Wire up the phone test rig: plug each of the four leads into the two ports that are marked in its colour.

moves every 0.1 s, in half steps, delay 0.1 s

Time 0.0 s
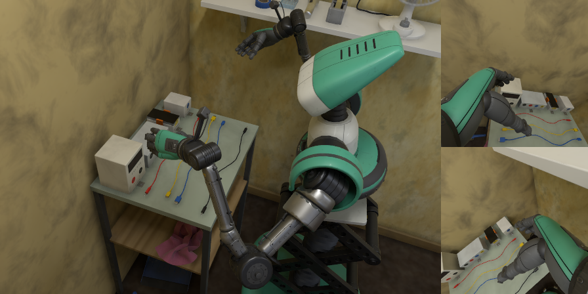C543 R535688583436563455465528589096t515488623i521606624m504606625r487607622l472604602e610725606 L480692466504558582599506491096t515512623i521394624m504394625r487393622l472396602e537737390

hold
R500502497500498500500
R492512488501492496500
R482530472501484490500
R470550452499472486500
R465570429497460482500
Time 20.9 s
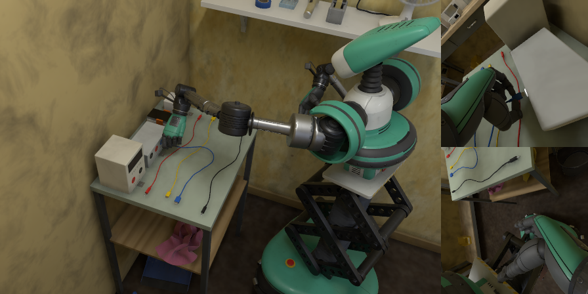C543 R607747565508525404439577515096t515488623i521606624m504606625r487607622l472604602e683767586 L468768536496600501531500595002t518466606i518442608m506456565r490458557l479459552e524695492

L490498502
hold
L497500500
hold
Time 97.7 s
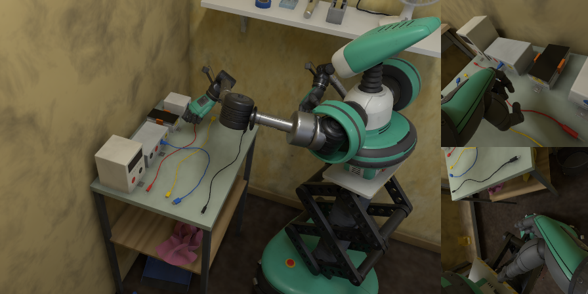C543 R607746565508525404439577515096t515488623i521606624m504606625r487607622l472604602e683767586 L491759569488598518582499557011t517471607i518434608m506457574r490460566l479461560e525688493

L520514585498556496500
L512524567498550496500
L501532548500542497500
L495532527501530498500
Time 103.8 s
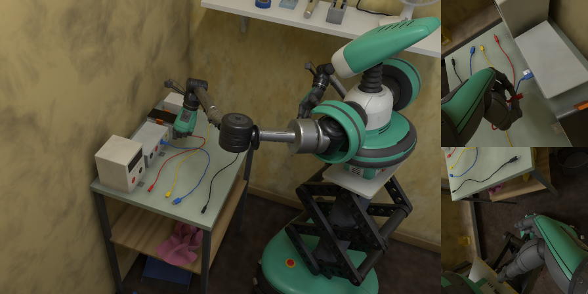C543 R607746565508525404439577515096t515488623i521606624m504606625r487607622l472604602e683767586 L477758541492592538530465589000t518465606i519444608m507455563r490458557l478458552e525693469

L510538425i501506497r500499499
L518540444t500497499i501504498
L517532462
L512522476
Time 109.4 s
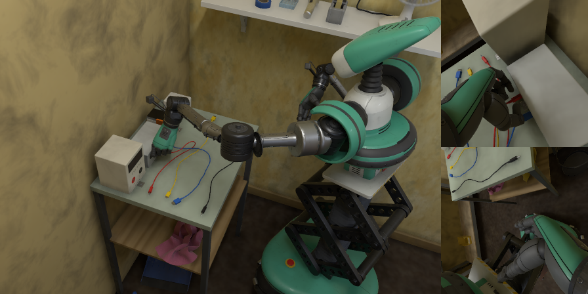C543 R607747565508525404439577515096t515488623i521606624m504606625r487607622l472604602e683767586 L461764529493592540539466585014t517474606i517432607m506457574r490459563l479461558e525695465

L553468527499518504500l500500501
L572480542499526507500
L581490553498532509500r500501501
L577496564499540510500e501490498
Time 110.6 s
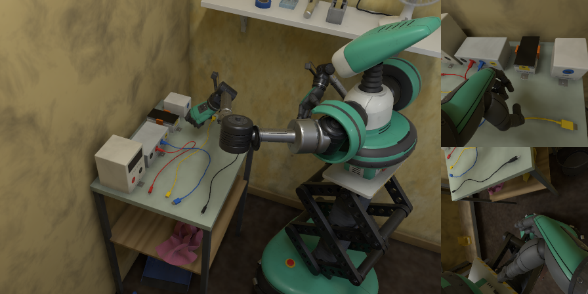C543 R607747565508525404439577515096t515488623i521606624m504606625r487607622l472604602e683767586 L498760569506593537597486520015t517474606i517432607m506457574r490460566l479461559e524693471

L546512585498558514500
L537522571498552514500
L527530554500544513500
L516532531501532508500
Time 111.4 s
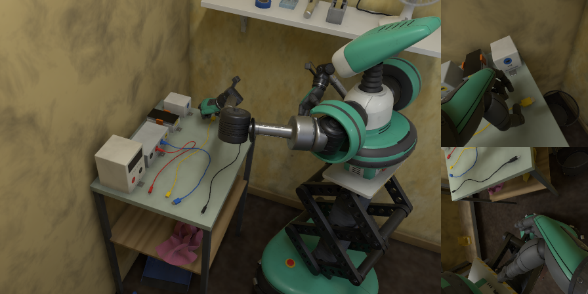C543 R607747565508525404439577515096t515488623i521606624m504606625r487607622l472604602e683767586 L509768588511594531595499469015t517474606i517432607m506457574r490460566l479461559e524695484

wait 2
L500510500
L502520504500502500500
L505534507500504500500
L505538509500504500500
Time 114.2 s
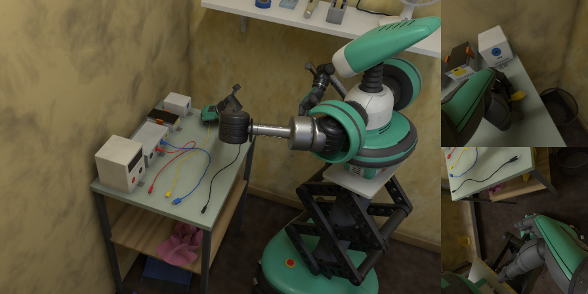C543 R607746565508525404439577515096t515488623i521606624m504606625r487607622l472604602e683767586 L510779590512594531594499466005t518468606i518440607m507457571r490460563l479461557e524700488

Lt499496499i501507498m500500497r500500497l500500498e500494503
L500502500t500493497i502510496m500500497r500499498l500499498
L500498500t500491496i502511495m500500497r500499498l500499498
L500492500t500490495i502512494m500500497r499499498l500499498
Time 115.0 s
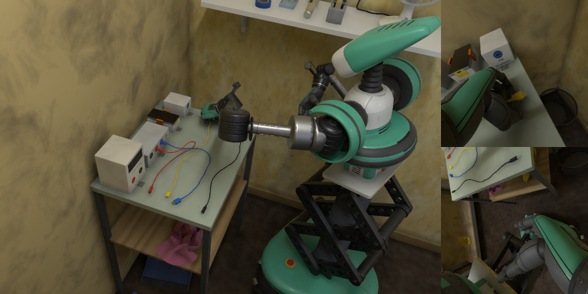C543 R607746565508525404439577515096t515488623i521606624m504606625r487607622l472604602e683767586 L510776590512594531594499467004t518468607i518440609m506457564r490459557l478459552e524698488

L489476491500462500500m500499499r500499499
L489478488500450500500i501507496r500499499
L487478487500444500500
L485480487500440500500t501494497i502508495
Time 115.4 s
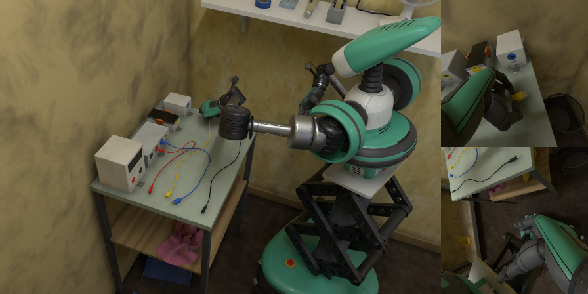C543 R607746565508525404439577515096t515488623i521606624m504606625r487607622l472604602e683767586 L508771589504594533600499491005t517468607i518440609m506455563r490458556l478458551e524697490

L485480487500440500500i502509495
L485480487500440500500t500492496i502510494
L485478487498442499500t500491495i502511494e510494547
L485480487497442500500t500490495i502512493
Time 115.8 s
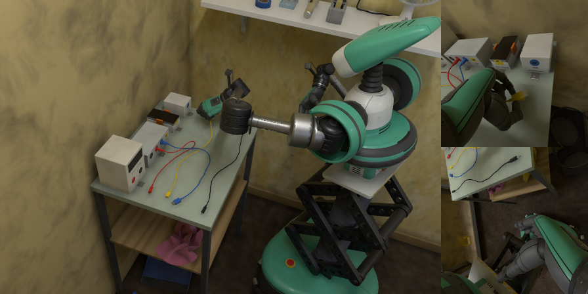C543 R607746565508525404439577515096t515488623i521606624m504606625r487607622l472604602e683767586 L504767586490594532594499533005t518468607i518440609m506455563r490457556l478458551e525697498

L483478486499440502500t501491496i502511494
L478478479500440500500t501490495i502512493
L470478464500442500500t501493496i502509495
L457478443498444499500t500496498i501507497
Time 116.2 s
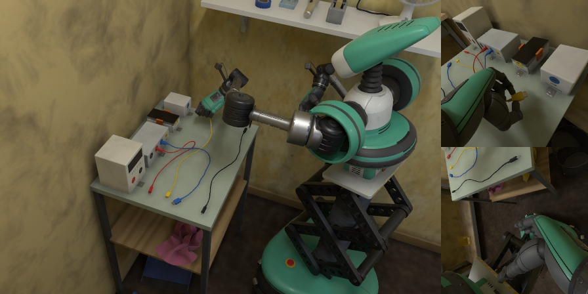C543 R607746565508525404439577515096t515488623i521606624m504606625r487607622l472604602e683767586 L500763582479595524573499569005t517468607i519440609m506455563r490457556l478458551e528696506

L445478425498446499500
L442486407500454500500
L447498398499466502500i501507496
L460514396499482502500
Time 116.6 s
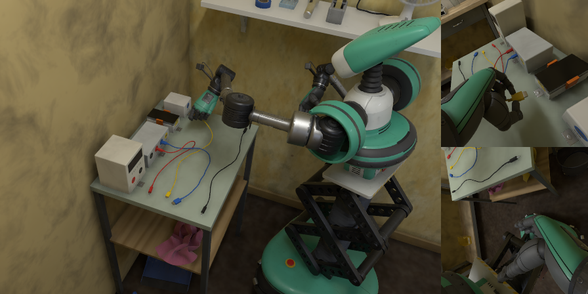C543 R607746565508525404439577515096t515488623i521606624m504606625r487607622l472604602e683767586 L491759570472595515545499589005t517468607i518440609m506455563r490457556l478458551e526696503

L470526399
L483536415
L489538436498500499500
L497532461
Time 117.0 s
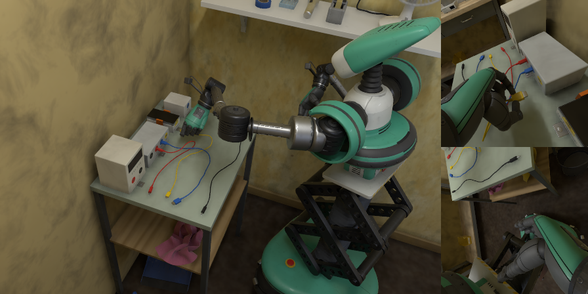C543 R607746565508525404439577515096t515488623i521606624m504606625r487607622l472604602e683767586 L482764548470595512535500594005t517468607i518440609m506455563r490457556l478458551e524697487

L498522477
L501510490
hold
hold
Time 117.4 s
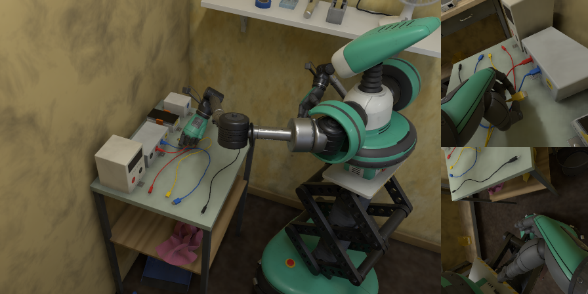C543 R607747565508525404439577515096t515488623i521606624m504606625r487607622l472604602e683767586 L482769542471595511535500594005t518468607i518440609m506455563r490457556l478458551e523699482

hold
L491500505
L478500510502498501500
L464500514502496501500
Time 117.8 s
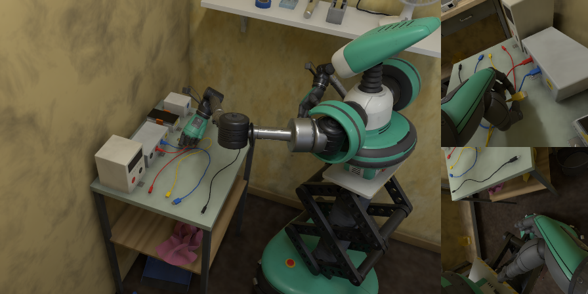C543 R607746565508525404439577515096t515488623i521606624m504606625r487607622l472604602e683767586 L481769542471595511535500594005t518468607i518440609m506455563r490457556l478458551e523699483

L457500517500496503500
L462500515
L470498511t500494497i501508496
L478498508t500495498i501507497
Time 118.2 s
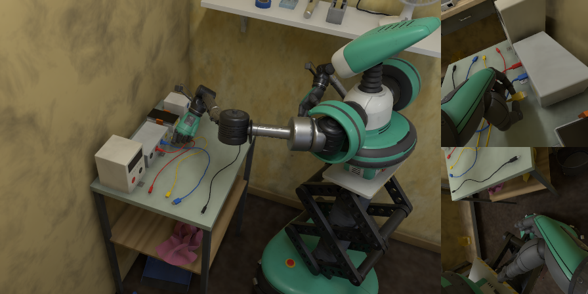C543 R607747565508525404439577515096t515488623i521606624m504606625r487607622l472604602e683767586 L473769545469595511533500595005t517468607i518440609m506455563r490457556l478458551e524700488

L485498506
L490500502
L493500502
hold
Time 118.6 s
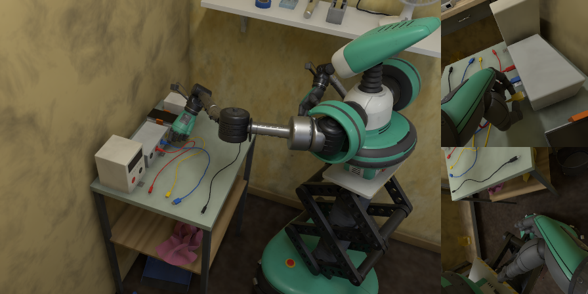C543 R607746565508525404439577515096t515488623i521606624m504606625r487607622l472604602e683767586 L470769547469595511533500595005t517468607i518440609m506455563r490457556l478458551e524700491

Lt501495497i501508496
L497498500500498500500t501494497
Lt502493496i502510495
Lt502491496i502511494
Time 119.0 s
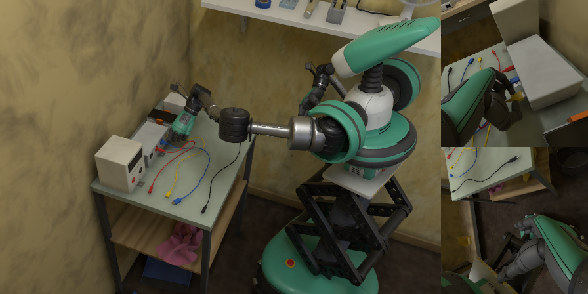C543 R607746565508525404439577515096t515488623i521606624m504606625r487607622l472604602e683767586 L469769547469594511532500595005t517468607i518440609m506455563r490457556l478458551e524700491

L500500500t502490495
Lt502489495i503513493
hold
Lt502483491i503518489r500500501
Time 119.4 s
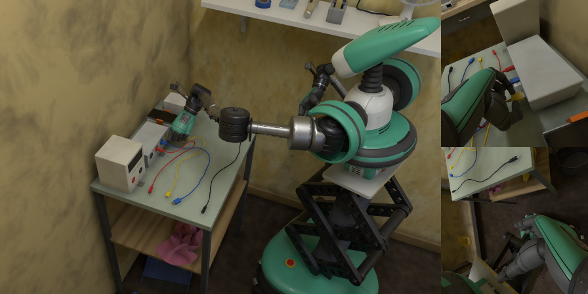C543 R607746565508525404439577515096t515488623i521606624m504606625r487607622l472604602e683767586 L469769547469594510532500595005t517468607i518440609m506455563r490457556l478458551e524700491

L496500502t503477486i503523483
L492502504t503474483i503525480
L489502504t504476485i504523483r500499499
L486500504t505474482i506525479
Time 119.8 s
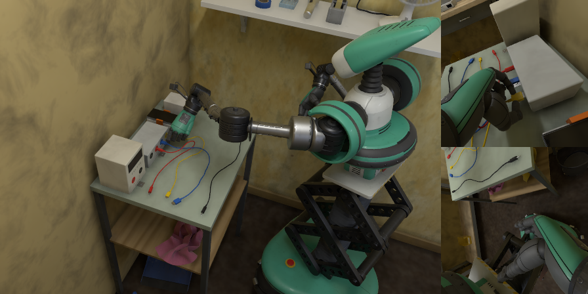C543 R607746565508525404439577515096t515488623i521606624m504606625r487607622l472604602e683767586 L469769547469594510532500595005t517468607i519441609m506455563r490457557l478458551e524701492

L483500504t505471480i507527477
L482502506
L483502504
L483502504
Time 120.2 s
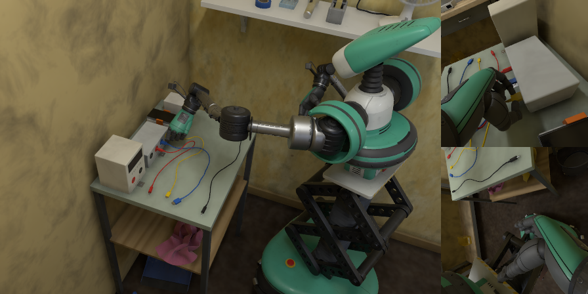C543 R607746565508525404438577515096t515488623i521606624m504606625r487607622l472604602e683767586 L468769548469595510532500595004t516467607i518440609m506455563r490457556l478458551e524701493

L483502504
hold
L485502503
Lt506473482i507527478
L490500502t503486492i503515491
L497500500t501500500i500501500
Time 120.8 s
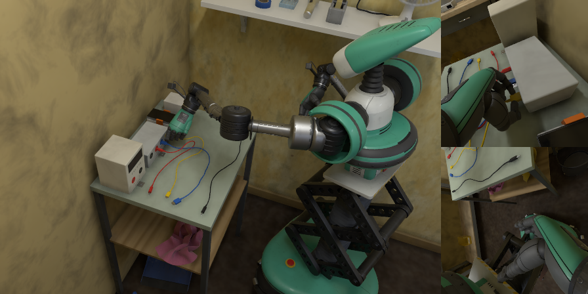C543 R608746565508525404438577515096t515488623i521606624m504606625r487607622l472604602e683767586 L467768548469595510532500595004t515467607i518440610m506455563r490457556l478458551e524701494

L499500502t500501500i499499500
Lt500502500i498498500
L500500500t500503500i499497500
Lt500504501i499496500
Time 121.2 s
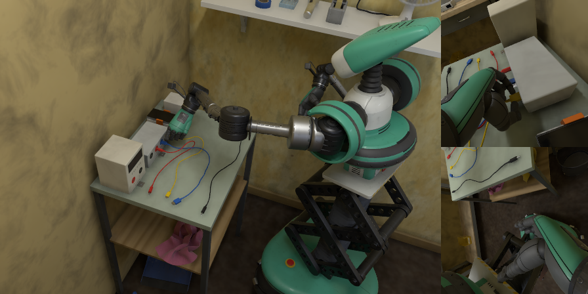C543 R607746565508525404439577515096t515488623i521606624m504606625r487607622l472604602e683767586 L467768548469594510532500595006t515468607i518439610m506455563r490457556l478458551e524701493

Lt501506501i499492499m500501505r500501502l500500502
Lt502503499i499492498m500502507r500502506l501502505
Lt502501499i499492498m500502508r500502504l500502503
Lm500500506r500502506l501502505
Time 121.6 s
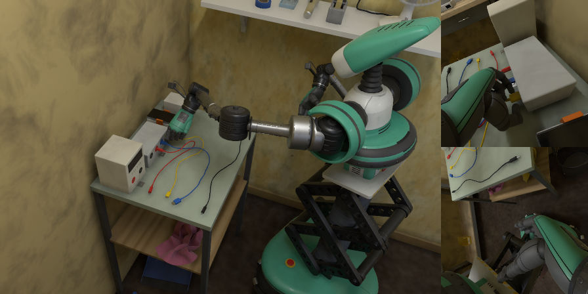C543 R607747565508525404439577515096t515488623i521606624m504606625r487607622l472604602e683767586 L467768549469594510532500595013t515474607i518435608m506456567r490458558l478459553e524701494

L498500496m500499504r500501505l500500503
Lt501500500m500499503
L500498500i500500501l500500502
L503490500i500501501r500500501l501501502
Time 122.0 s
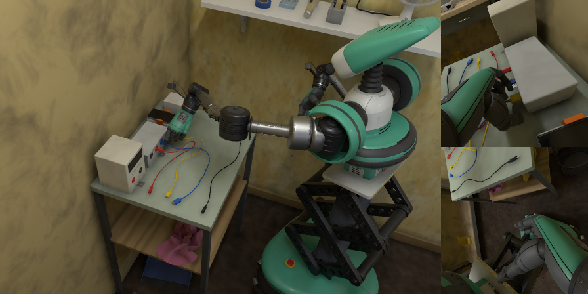C543 R607746565508525404439577515096t515488623i521606624m504606625r487607622l472604602e683767586 L467768548469594510532500595015t517473607i517429607m506456573r490460565l478460558e524701493

L507480498l500500501
L515464494i500503500l500500501
L526452491
L540442487
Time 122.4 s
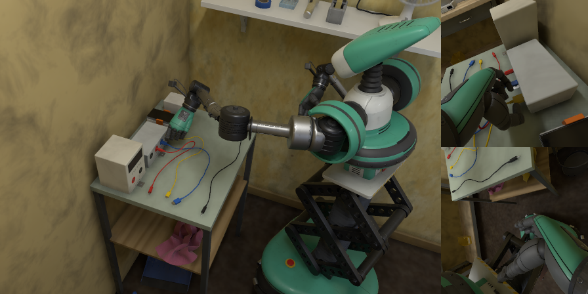C543 R607747565508525404439577515096t515488623i521606624m504606625r487607622l472604602e683767586 L468766548469594510532500595015t517473607i517430608m506456574r490460566l478461559e524699491

L554438483i500501500e499466457
L568436478e500466456
L570432478502500501500e503460456
L557428491505500504500e506452471
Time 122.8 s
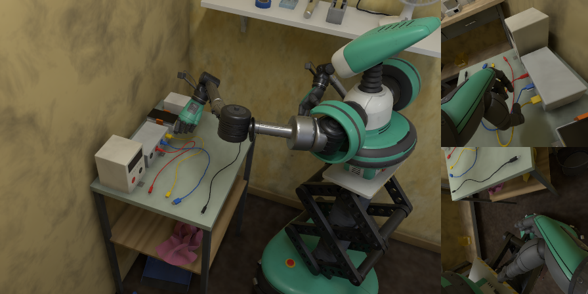C543 R607746565508525404439577515096t515488623i521606624m504606625r487607622l472604602e683767586 L479752544469594511532500595014t517473607i517433608m506456574r490460566l478461560e524693483

L536424507508500506500e509440489
L510418529512500510500e514438509
L494414542517500514500e511450515
L487410547518500515500e510462516
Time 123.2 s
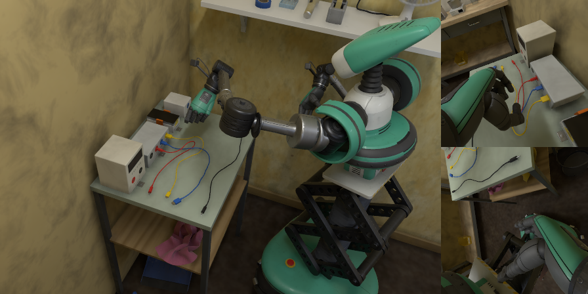C543 R607746565508525404439577515096t515488623i521606624m504606625r487607622l472604602e683767586 L486737545464592516533496594014t517473607i517433608m506456574r490460566l478461560e525682479

L486408545520498517500e510466519
L487406544519498518500e509472521
L491404542519500518500e510472516
L496404539520502517500e511470515
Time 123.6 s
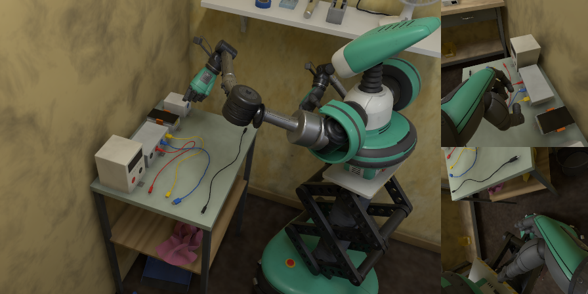C543 R607747565508525404439577515096t515488623i521606624m504606625r487607622l472604602e683767586 L483718555453584527533488594014t517473607i517433608m506456574r490460566l478461560e527674483

L499402536520502517500
L503402534520500517500
L506398534520500517500
L510398529520500517500
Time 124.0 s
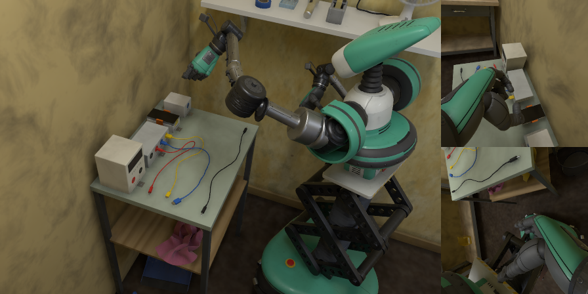C543 R607747565508525404439577515096t515488623i521606624m504606625r487607622l472604602e683767586 L482697563444574539535479591014t517473607i517433608m506456574r490460566l478461560e530668486

L512396526521500515500
L516394524521502515500
L520394522521502515500
L523396519521502515500
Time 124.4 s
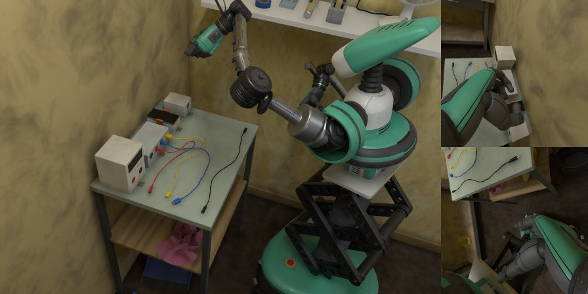C543 R607746565508525404439577515096t515488623i521606624m504606625r487607622l472604602e683767586 L484679568438563547537471588014t517473607i517433608m506456574r490460566l478461560e533662489

L521408515518500513500
L518432510512500510500
L510458506508500506500
L505480504
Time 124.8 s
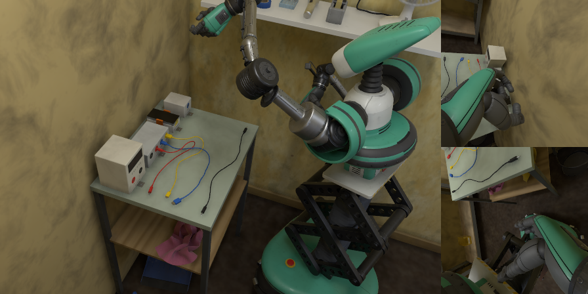C543 R607746565508525404439577515096t515488623i521606624m504606625r487607622l472604602e683767586 L488657573433549556541463583014t517473607i517433608m506456574r490460566l478461560e537657491

L500494500
L500500497502500501500
hold
L500500500
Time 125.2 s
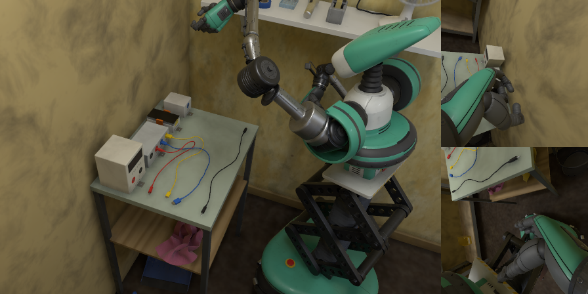C543 R607747565508525404439577515096t515488623i521606624m504606625r487607622l472604602e683767586 L489654573432547557542462582014t517473607i517433608m506456574r490460566l478461560e538656491

hold
hold
hold
L502502501
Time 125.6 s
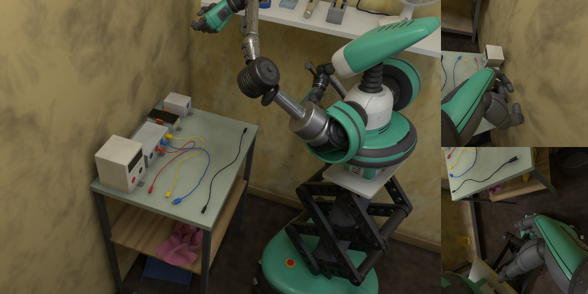C543 R607747565508525404439577515096t515488623i521606624m504606625r487607622l472604602e683767586 L489654573432546557542461582014t517473607i517433608m506456574r490460566l478461560e538656491

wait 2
L500498500
hold
B501504503
B502512509
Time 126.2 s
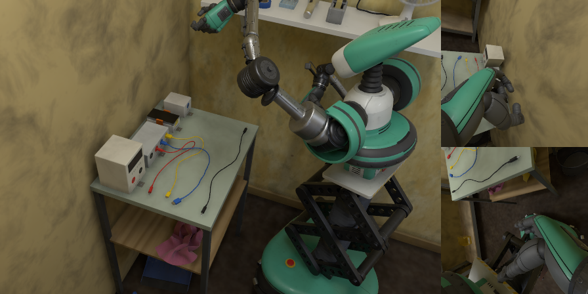C543 R607747565508525404439577515096t515488623i521606624m504606625r487607622l472604602e683767586 L489655574432546557542462582014t517473607i517433608m506456574r490460566l478461560e538656491

B503523517
B504535525
B505546532
B506554538
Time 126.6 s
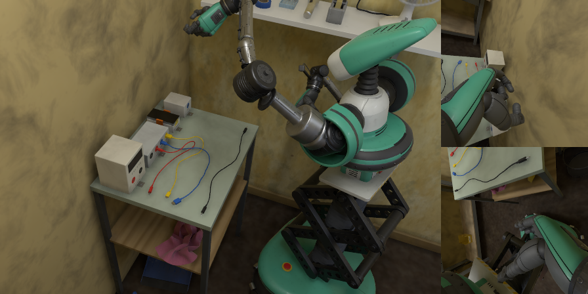C543 R599747559512525404438577512096t515488623i521606624m504606625r487607622l472604602e673767582 L481654563429546554539462584014t517473607i517433608m506456574r490460566l478461560e532656481

B507560543
B508565547
B508569550
B507571551
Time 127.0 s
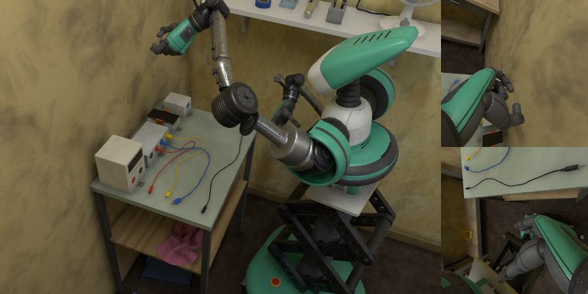C543 R575747536523525406437577505096t515488623i521606624m504606625r487607622l472604602e646767569 L457654526424546545528462588014t517473607i517433608m506456574r490460566l478461560e518656452

B507570551
B507567548
B507562545
B506555540
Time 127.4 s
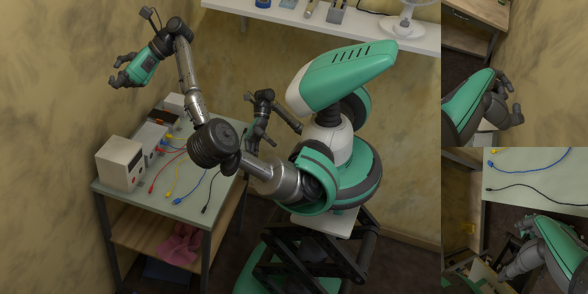C543 R550746506537525411437578496096t515488623i521606624m504606625r487607622l472604602e616767549 L435655479418547534515461591014t517473607i517433608m506456574r490460566l478461560e507656415

B505547534
B504537527
B504527519
B502515511
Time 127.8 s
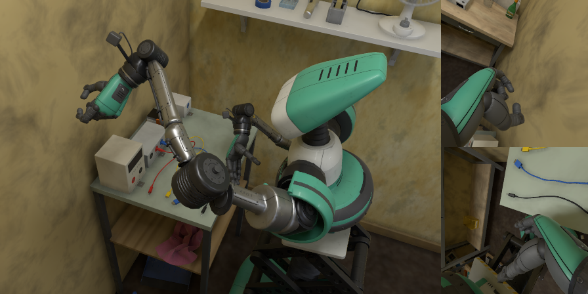C543 R536747483546525415438578490096t515488623i521606624m504606625r487607622l472604602e598767533 L424655444415547526506461592014t517473607i517433608m506456574r490460566l478461560e502656389

hold
hold
hold
hold
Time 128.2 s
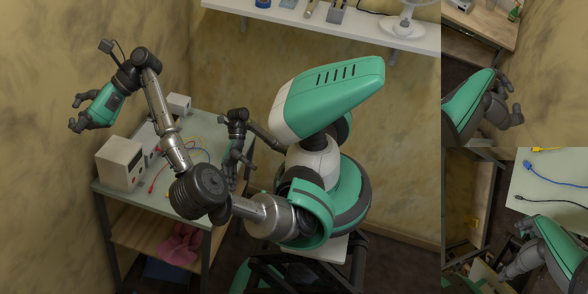C543 R534747479547525416438577488096t515488623i521606624m504606625r487607622l472604602e594767530 L423655438415546524505461592014t517473607i517433608m506456574r490460566l478461560e501656383

hold
hold
hold
hold
